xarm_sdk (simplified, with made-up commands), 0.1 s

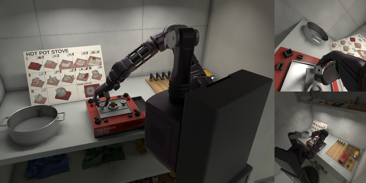R 471 37 91, 0 0 -100, 73 69 0, 19, tips 11 24 104, 20 56 105, 6 55 105, -8 36 47, -18 35 43. Base. Camera -339 466 643, 69 -55 -47, -62 -79 1
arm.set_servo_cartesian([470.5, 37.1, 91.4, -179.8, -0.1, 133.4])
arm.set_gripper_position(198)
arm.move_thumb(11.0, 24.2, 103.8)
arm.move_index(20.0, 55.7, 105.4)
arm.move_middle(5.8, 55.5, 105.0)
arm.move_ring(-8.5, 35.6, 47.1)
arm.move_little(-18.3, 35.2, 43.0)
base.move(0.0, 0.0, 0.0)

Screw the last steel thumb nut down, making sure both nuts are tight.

arm.set_servo_cartesian([471.4, 37.5, 91.9, -179.7, -0.2, 108.9])
arm.set_gripper_position(38)
arm.move_thumb(14.9, 37.3, 100.0)
arm.move_index(18.7, 47.2, 103.1)
arm.move_middle(5.2, 48.5, 102.9)
arm.move_ring(-9.0, 35.1, 47.5)
arm.move_little(-18.1, 35.3, 43.1)
base.move(0.0, -0.1, 0.0)
